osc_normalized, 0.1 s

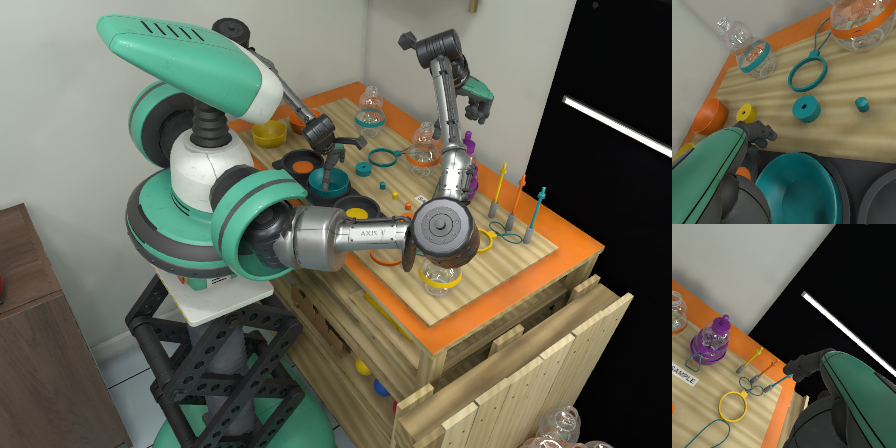R 486 -197 1244, 1 0 -100, 100 1 1, 96, tips 15 -12 123, 23 106 124, 6 106 125, -10 40 67, -22 39 60. L 415 141 938, -4 -1 -100, -77 -64 4, 96, tips 14 32 111, 21 -120 115, 3 -121 116, -12 -119 114, -27 -111 97. Base. Camera -295 -858 1848, 44 61 -66, 82 -57 2

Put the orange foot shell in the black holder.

[0.000, 0.000, 0.000, 0.000, 0.000, 0.000, -1.00, 0.000, 0.000, 0.000, 0.000, 0.000, 0.000, 0.000, 0.000, 0.000, 0.000, 0.000, 0.000, 0.000, 0.000, 0.000, 0.028, 0.075, 0.047, -0.001, -0.003, -0.015, -1.00, 0.002, -0.011, 0.009, 0.000, 0.000, 0.000, 0.000, 0.000, 0.000, 0.000, 0.000, 0.000, 0.000, 0.000, 0.000, 0.000, 0.000, 0.000]
